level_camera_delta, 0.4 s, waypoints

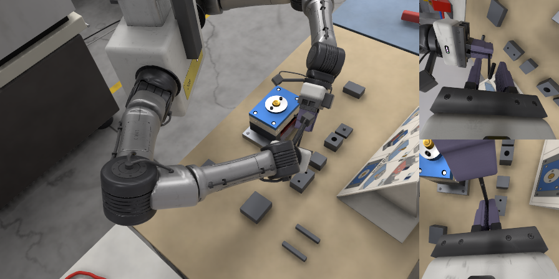R 101 826 542, 29 77 57, 89 0 -46, 4. L 130 779 597, -36 64 -68, 29 77 57, 30. Base. Camera 967, -12 80 59, 99 15 0

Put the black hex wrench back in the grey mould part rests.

R501500497496494496501 L514475526500500500500 B500500500
